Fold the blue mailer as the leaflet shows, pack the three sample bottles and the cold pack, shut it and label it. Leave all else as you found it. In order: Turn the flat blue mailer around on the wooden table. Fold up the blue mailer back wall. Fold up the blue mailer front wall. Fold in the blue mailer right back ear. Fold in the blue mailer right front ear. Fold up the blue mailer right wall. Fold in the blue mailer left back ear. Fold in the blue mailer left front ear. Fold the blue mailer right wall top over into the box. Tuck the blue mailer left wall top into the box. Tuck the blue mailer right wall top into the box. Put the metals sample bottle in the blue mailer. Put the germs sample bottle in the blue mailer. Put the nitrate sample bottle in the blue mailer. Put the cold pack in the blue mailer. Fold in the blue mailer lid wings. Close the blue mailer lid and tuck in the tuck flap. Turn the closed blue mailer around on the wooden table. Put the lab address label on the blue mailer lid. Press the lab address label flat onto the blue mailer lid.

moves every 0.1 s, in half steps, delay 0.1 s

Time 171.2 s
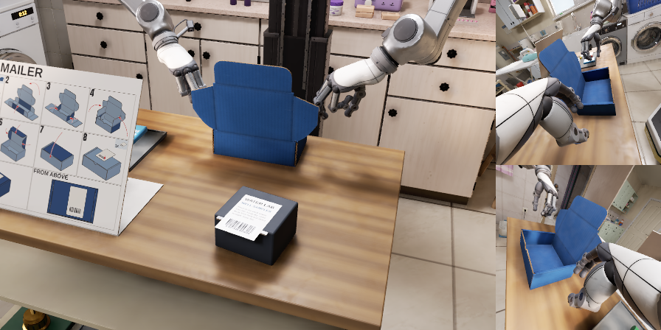C530 R471624543523597489530482406042t514522634i525579635m507580635r489543571e397551634 L559618514486596526596506527042t514478634i525420635m507421635r490456572e636512547

R411510496502560508500 L523498481522456506500e527512513
R410510490502560508500 L522496479519456504500
R410514488502562508500 L525500481521456504500
R408514488504562507500e506526507 L523498481522458506500
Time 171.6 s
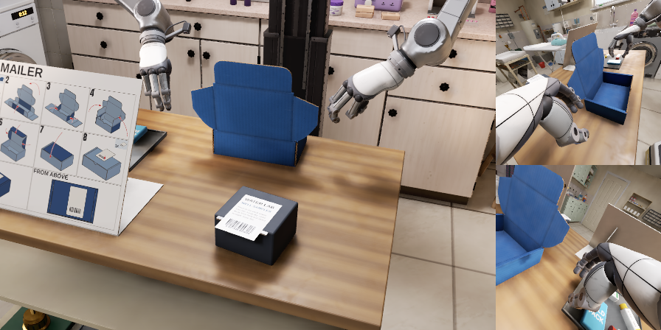C530 R451626541512598483486485402042t514522634i525579635m507580635r489543571e397558643 L564617509472589535581502558042t514478634i525420635m507421635r490456572e642513549

R408514488504560507500e507520496 L516500487513470503500
R410512488504560507500e512520489 L505502497504488501500
R410512488504562507500e516520480
R409512486504560509500e519520474 L500500502
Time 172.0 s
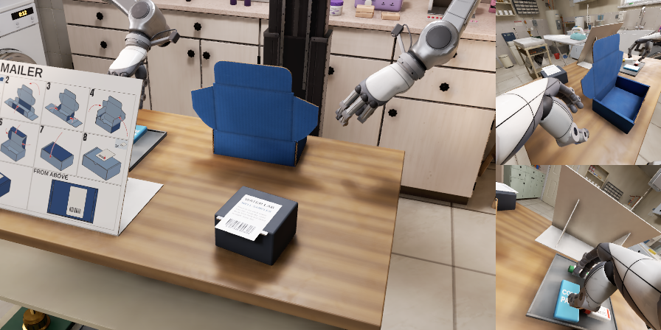C530 R430628538500599484444487418042t514522634i525579635m507580635r489543571e399561641 L565617507466586537573499569042t514478634i525420635m507421635r490456572e644514551

R409512486504560509500e522520467
R409512486504560507500e525520462
R409512486504560507500e529520455
R412512488504560509500e535518450
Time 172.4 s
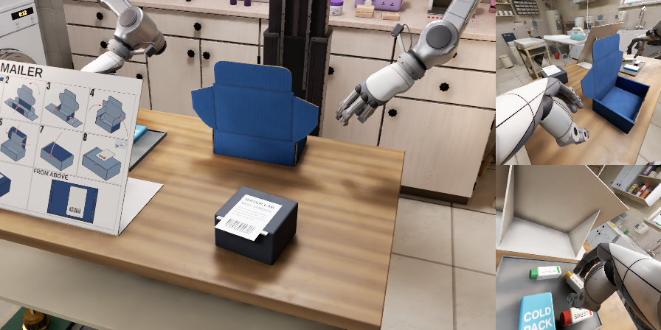C530 R409631535489599489415485450042t514522634i525579635m507580635r489543571e403565634 L566617507466587537573499569042t514478634i525420635m507421635r490456572e644514551

R439508490504544507500
R475504497
hold
hold
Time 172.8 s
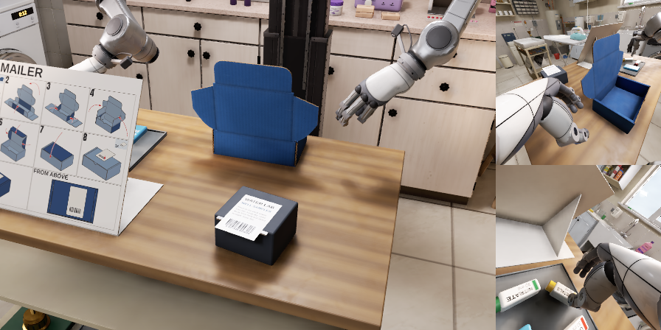C530 R401631534485599493407483467042t514522634i525579635m507580635r489543571e407566629 L565617507466587537573499568042t514478634i525420635m507421635r490456572e644514551

hold
hold
hold
hold
hold
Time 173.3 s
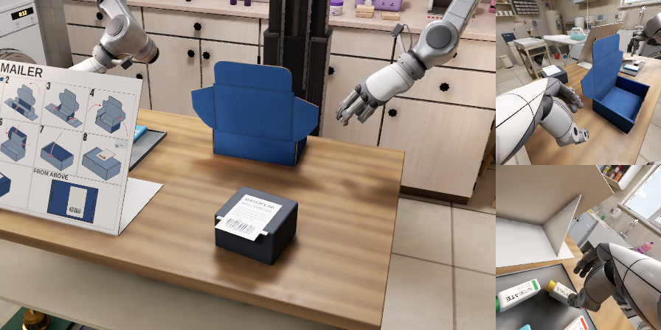C530 R401631534484599493407483467042t514522634i525579635m507580635r489543571e407567629 L565617507466587537573499568042t514478634i525420635m507421635r490456572e644514551

R502534502500494500500
R504564499500490500500
R502566502
R500552502
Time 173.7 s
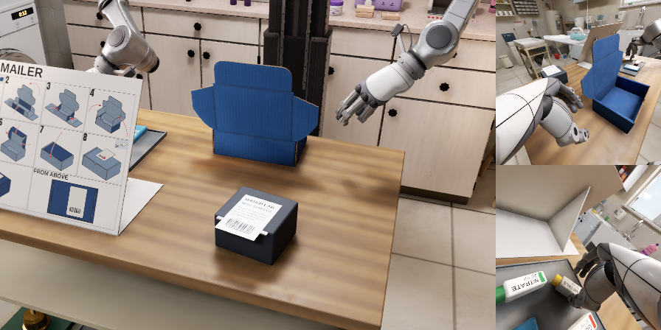C530 R401641534485599493409483463042t514522634i525579635m507580635r489543571e410571629 L565617507466587537573499568042t514478634i525420635m507421635r490456572e644514551

R502530502498498500500
hold
hold
Rt500499501
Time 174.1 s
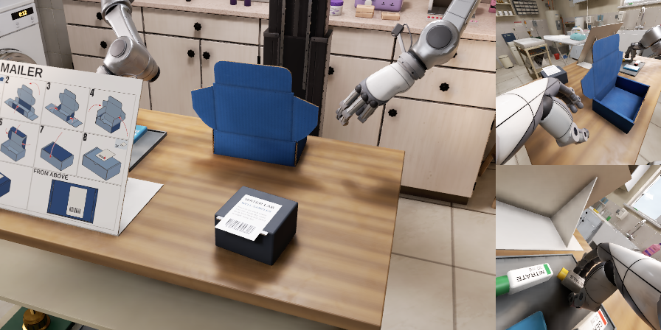C530 R402645534485599493409483462041t514523634i525579635m507580635r489543571e411573629 L566617508466587537573499568042t514478634i525420635m507421635r490456572e644514551

R498500502e497494496
R498472502e487482499
R498444502e478472503
R496438503500490500500
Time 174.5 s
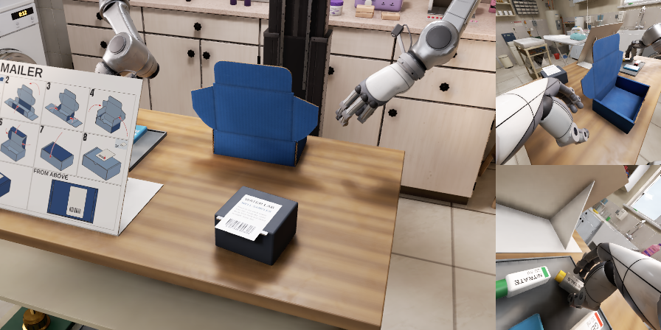C530 R401639534485599492409483462042t514522635i525579635m507580635r489543571e408569630 L565617507466587537573499568042t514478634i525420635m507421635r490456572e644514551

R492450502500478500500
R485472499500462500500 L500500502
R483490497500454500500
R490498500500470500500
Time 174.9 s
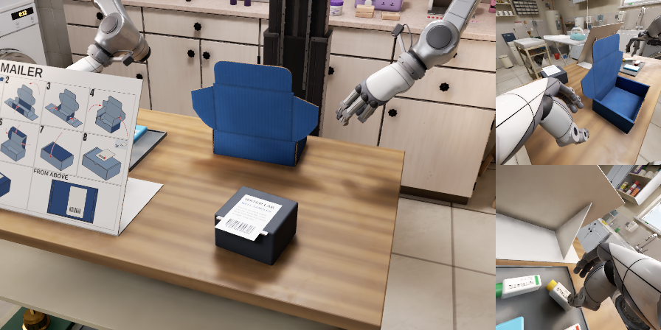C530 R399631533487599489422483440042t514522635i525579635m507580635r489543571e401562636 L566617507466587537573499568042t514478634i525420635m507421635r490456572e644514551

hold
hold
hold
hold
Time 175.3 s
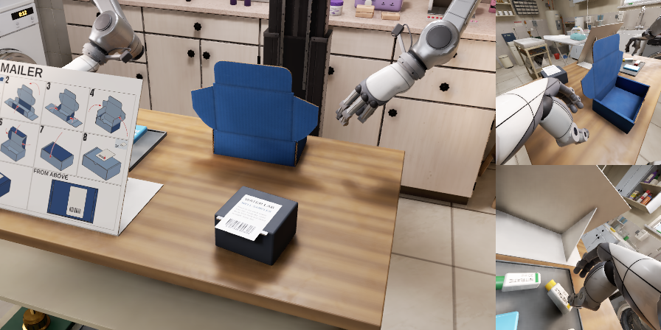C530 R398631533487599489424483437042t514522635i525579635m507580635r489543571e400561637 L565617507466587537573499568042t514478634i525420635m507421635r490456572e644514551

hold
hold
R500500502
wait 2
R505516503500512500500
R507532505500526500500e525528474
R509538502500532500500e532532469
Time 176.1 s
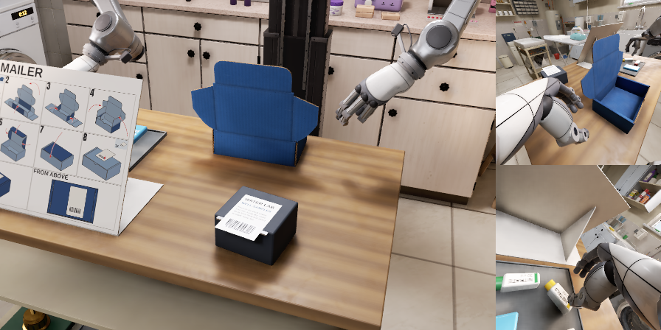C530 R399634533487599489420483442042t514522635i525579635m507580635r489543571e402564635 L566617507466587537573499568042t514478634i525420635m507421635r490456572e644514551

R508540500500530500500e534534468
R506544501500518500500e530532477
R504544501e522524489
R503528504
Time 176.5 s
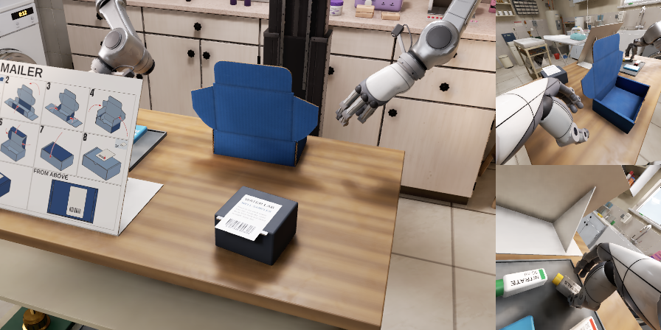C530 R400643533486599492411483457042t514522635i525579635m507580635r489543571e408571631 L566617507466587537573499568042t514478634i525420635m507421635r490456572e644514551

R501510504
hold
hold
R498474502
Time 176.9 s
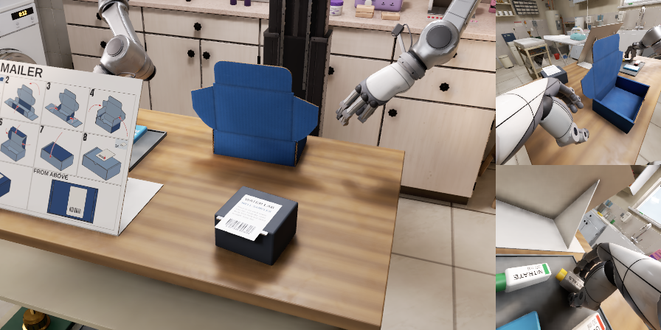C530 R400644533485599492411483457041t514522634i525579635m507580635r489543571e409571631 L566617507466587537573499568042t514478634i525420635m507421635r490456572e644514551

R498444502500502500500t500499499
R503436504500510500500
R509448504500518500500e499484484
R513470505500534500500e516500468
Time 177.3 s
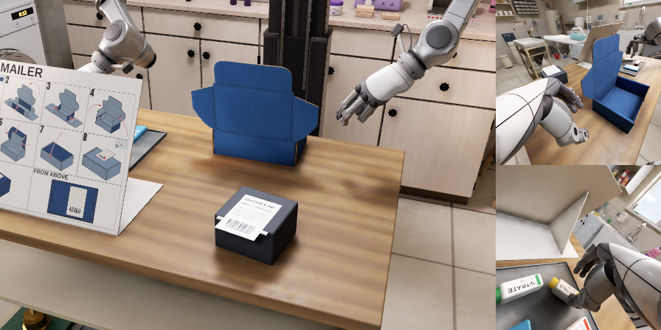C530 R401633534485599493409483463042t514521633i525579635m507580635r489543571e406567630 L566617507466587537573499568042t514478634i525420635m507421635r490456572e644514551

R518490507500542500500e533516461
R513500505502530500500t500500501
hold
hold
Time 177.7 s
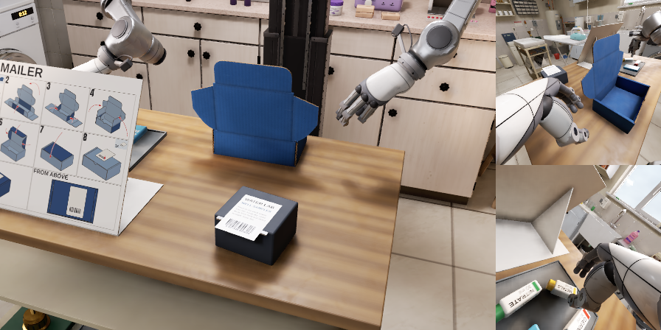C530 R403631535484599496403484483042t514521634i525579635m507580635r489543571e411569625 L566617507466587537573499568042t514478634i525420635m507421635r490456572e644514551

hold
R498516500500486502500
R494532499500472502500
R490538502498468500500
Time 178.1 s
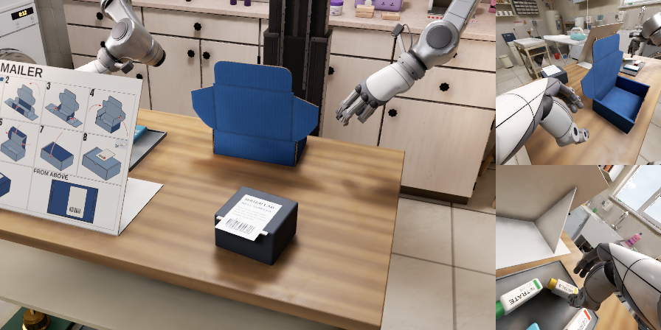C530 R403635534484599495405483473042t514521634i525579635m507580635r489543571e410570627 L566617507466587537573499568042t514478634i525420635m507421635r490456572e644514551

R490540502498470498500
R495546503498482498500
R498544502498494500500
R500528502e507508496
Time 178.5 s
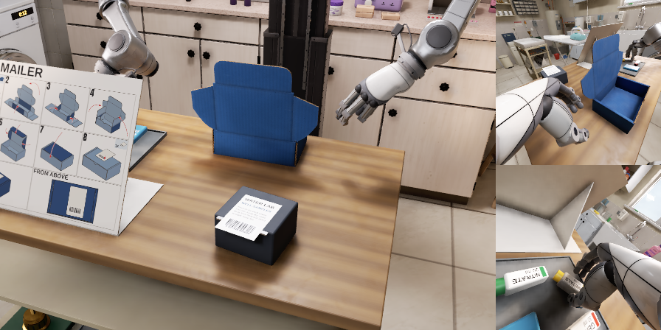C530 R401644534485599492410483460042t514521634i525579635m507580635r489543571e409572631 L566617507466587537573499569042t514478634i525420635m507421635r490456572e644514551

R500510502
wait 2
Rt500502500i500499500m500499500
Rt501506500i500495500m500495500
Rt502509500i500492500m500492500
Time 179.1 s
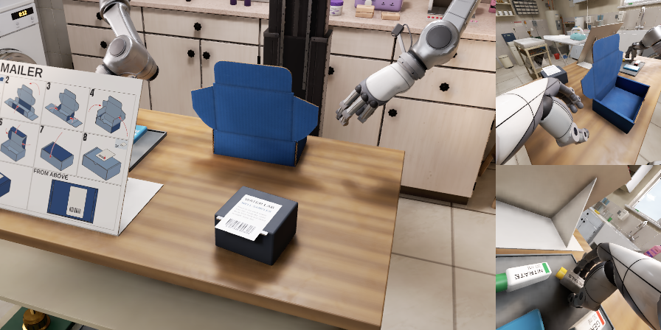C530 R401644534485599492410483460041t514522634i525579635m507579635r489543571e409572630 L566617507466587537573499568042t514478634i525420635m507421635r490456572e644514551

Rt502512500i500490500m500490500
Rt502512500i500489500m500490500
Ri500495500m500493500
Rt500506498i500498499m499500499r500500499
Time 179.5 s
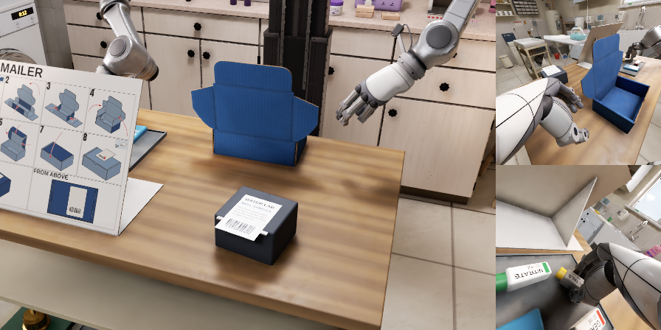C530 R401644534485599492410483460023t515530635i526570636m507569636r489543571e409572630 L566617507466587537573499568042t514478634i525420635m507421635r490456572e644514551

Rt501513495i499495497m499497497r500500497
Rt502517494i499492497m499495497r500500497
R500492502t501516495m500494497r500500497
R498474502t501517495i499490497m500492497r500500497
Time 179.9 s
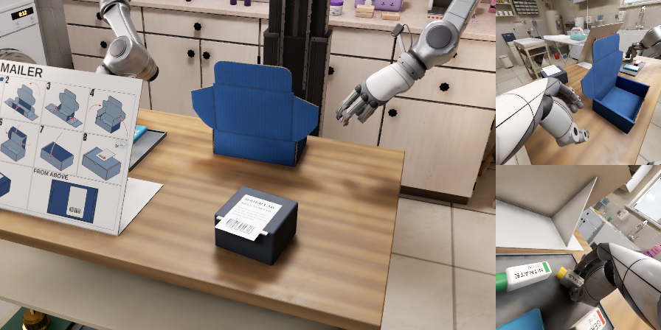C530 R401645534485599492410483460022t515532634i526570635m507570635r489543569e409572631 L566617507466587537573499568042t514478634i525420635m507421635r490456572e644514551

R498448502t501516495r500500497
R500434502t501517496r500501497
R500454502t501517495i498491498m499493498r500501497
Rt501517495r500501497
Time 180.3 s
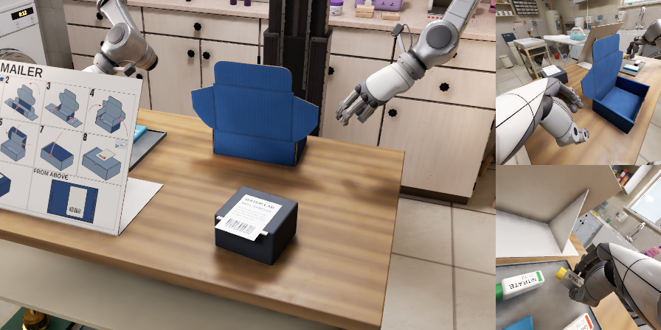C530 R401634534485598492410483460022t515531634i526569635m507569634r489544565e406567632 L566617507466587537573499568042t514478634i525420635m507421635r490456572e644514551

Rt501517495r500501497
R500500500t501517495
Rt501517495r500501498
Rt501517495r500502499
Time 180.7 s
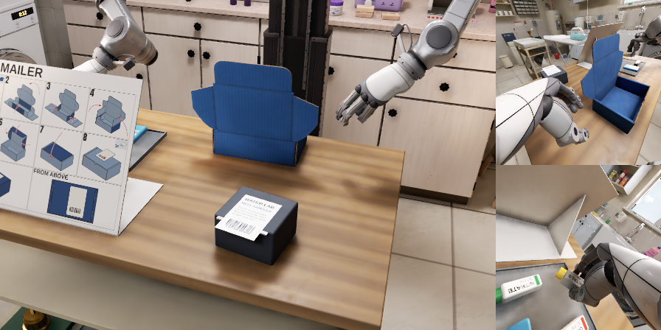C530 R401633534485599492410483460022t515532634i525570635m506569635r489545561e406567632 L566617507466587537573499568042t514478634i525420635m507421635r490456572e644514551

R519498504500484500500t501517495e489490506
R551494510500458500500t501517495e477482525
R575492515500442500500t501517495e473480536
R581490516500438500500t501517495e475478536
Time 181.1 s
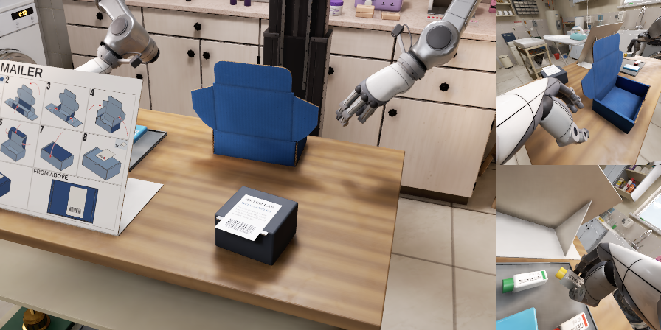C530 R408632535486598489420483443022t515532634i525570635m506569635r489547560e402564636 L565617507466587537573499568042t514478634i525420635m507421635r490456572e644514551

R583490515500436498500t501517495e476476532
R581492516500436498500t501517495e477476529
R581492516500436498500t500517495e480476522
R582490514498434498500t500517495e484474513
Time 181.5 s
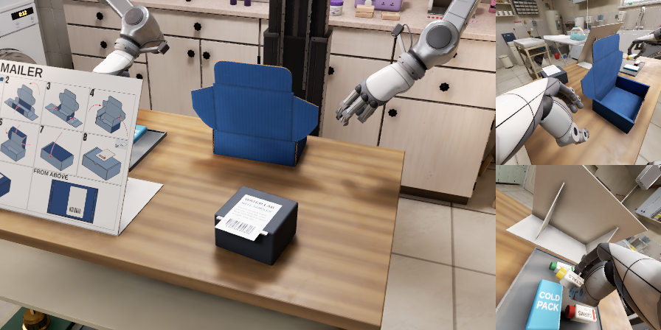C530 R427630538492598484456482412022t515532634i525570635m506569635r489547560e397559642 L566617507466587537573499568042t514478634i525420635m507421635r490456572e644514551

R582490514500434498500t500517495e487472507
R581490514500436498500t500517495i499490497e489470498
R581490514500436498500t500517495e491468488
R581492514500434498500t500517495e495464477
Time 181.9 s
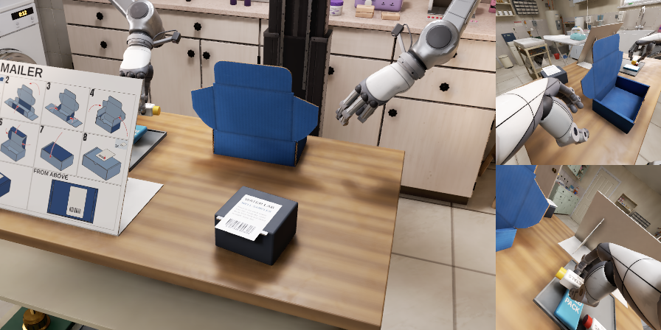C530 R445628540500598482502482402022t515532634i526569635m506569635r489547560e395553641 L566617507466587537573499568042t514478634i525420635m507421635r490456572e644514551

R582490512500434498500t500517495e499458464
R582490512500436498500t500517495e504454450
R582490512500436498500t500517495e511444434
R583490507502436498500t500517495
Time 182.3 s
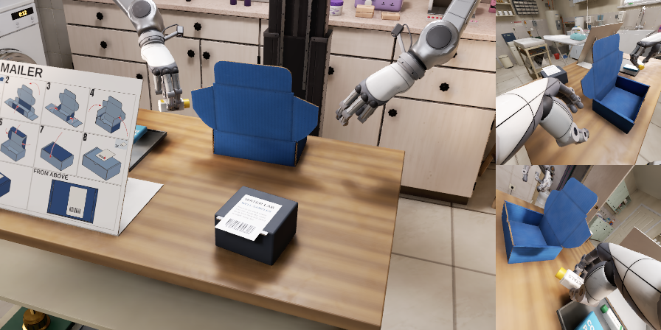C530 R463626542508598484548482414021t515531634i526569635m506569635r489547560e396543631 L566617507466587537573499568042t514478634i525420635m507421635r490456572e644514551

R591492497502444498500t500517495
R605494482500456500500t500517495
R617496472500464500500t500517495
R620496467502468500500t500517495
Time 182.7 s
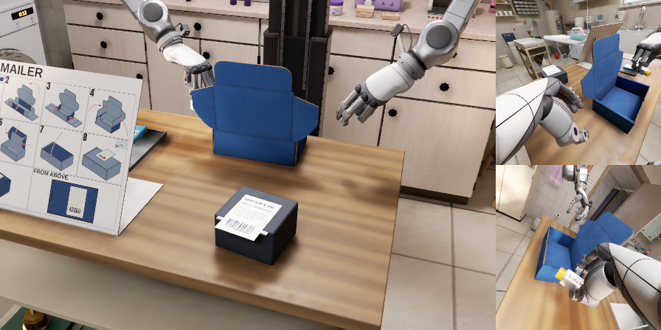C530 R485624540514598488577481439021t515531634i526569635m506569635r489547560e406535610 L565617507466587537573499568042t514478634i525420635m507421635r490456572e644514551

R618498467500470500500t500517495
R618498467500470500500t499517495
R616504468500470500500t499517495
R612512467498468500500t499517495m500494498
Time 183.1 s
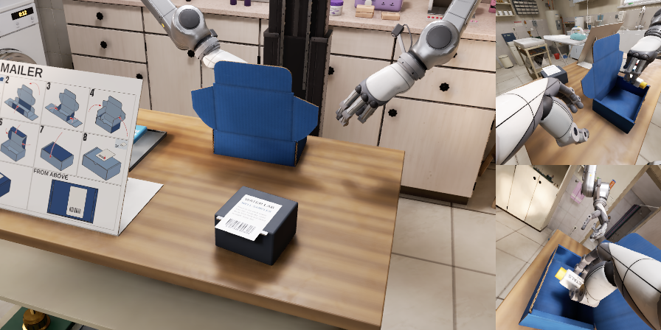C530 R511624532517598492589482459021t515531634i526569635m506569635r489547560e428530588 L566617507466587537573499568042t514478634i525420635m507421635r490456572e644514551

R586544472498476500500t499517495
R543586483500490500500t499517495
R513596495t499517495
R500572502t499517495
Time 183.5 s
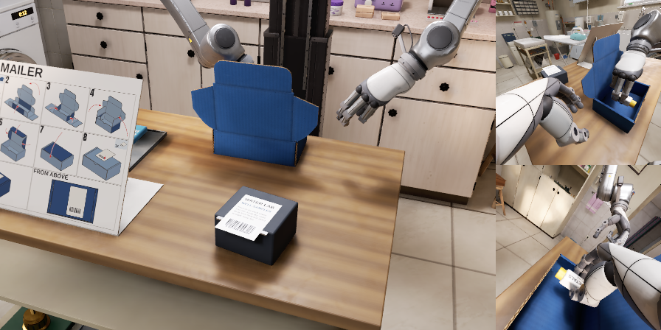C530 R527637527517598495594482472022t515531634i526569635m507569635r489547560e445540581 L566617507466587537573499568042t514478634i525420635m507421635r490456572e644514551

R496542503t499517495
R496518503t499517495
Rt499517495
Rt499517495
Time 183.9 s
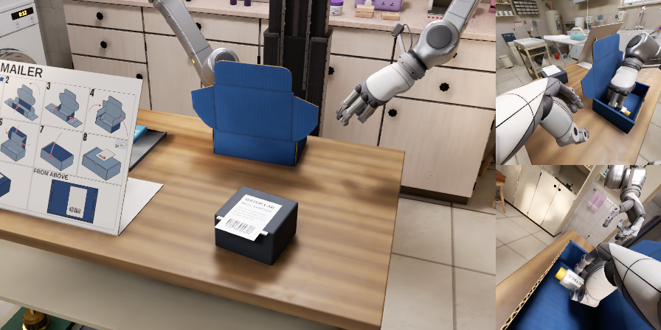C530 R527645527517598495594482472022t515532634i526569635m507569635r489547560e446545582 L566617507466587537573499568042t514478634i525420635m507421635r490456572e644514551

Rt499517495
Rt499509498i499495499m500497499
Rt500499500i500499500m500499500
R500496502i500501500m500501500
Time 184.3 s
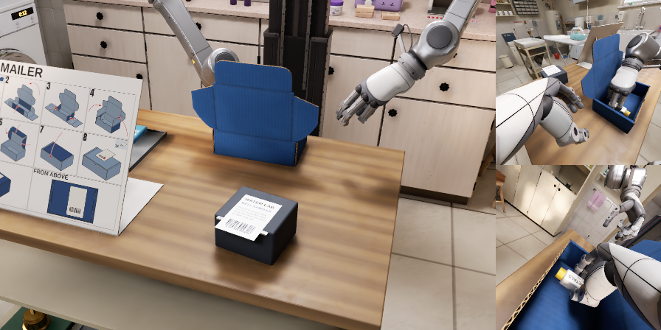C530 R526645527517598495594482472023t515530635i526570636m507569635r489547560e446545582 L566617507466587537573499568042t514478634i525420635m507421635r490456572e644514551

R500490502
R496462503t500501500i500501500m500502500
R493418504t500499500i500501500
R472406512500506500500t499495500i500505500m500505500
